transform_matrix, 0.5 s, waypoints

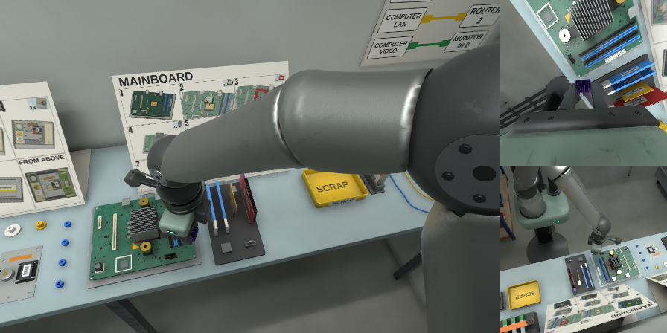R 426 275 106, 0 0 -100, 90 -43 0, 27. Base. Camera 135 258 668, 60 -20 -78, -24 -97 6
matrix: 0.431 0.902 -0.001 0.426 0.902 -0.431 0.000 0.275 -0.001 -0.001 -1.000 0.106; gripper: 0.027
base: 0.000 0.000 0.000

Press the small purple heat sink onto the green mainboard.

matrix: 0.041 0.999 0.004 0.426 0.999 -0.041 0.005 0.407 0.005 0.003 -1.000 0.085; gripper: 0.000
